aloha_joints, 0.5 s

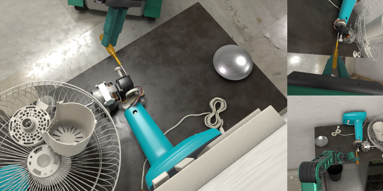R joints -45 37 -17 104 22 10 -23, 945 183 55, 64 -19 -74, 52 -61 60, 17. Camera 1404 371 901, -34 -6 -94, -17 98 0
[-0.793, 0.645, -0.292, 1.813, 0.387, 0.179, -0.402, 0.13]

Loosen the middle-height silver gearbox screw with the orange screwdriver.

[-1.094, 1.014, -0.425, 1.808, 0.959, -0.045, -0.288, 0.00]
